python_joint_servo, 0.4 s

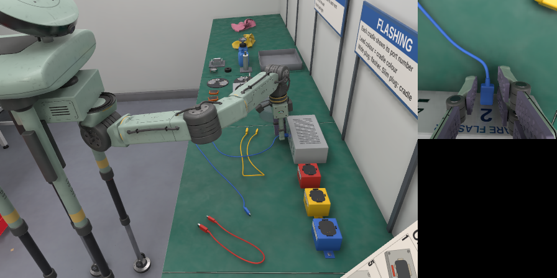R joints 23 101 -92 76 96 -87 52, 833 166 835, 10 0 -99, -2 100 0, 25. Torso joints 583. Base. Camera 653 -841 1525, -8 82 -57, 99 4 -9
arm.servo_j([0.393, 1.759, -1.604, 1.328, 1.680, -1.524, 0.913])
arm.gripper.move(0.025)
torso.move(0.583)
base.move(0.000, 0.000, 0.000)

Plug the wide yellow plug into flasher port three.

arm.servo_j([0.401, 1.772, -1.589, 1.344, 1.688, -1.538, 0.923])
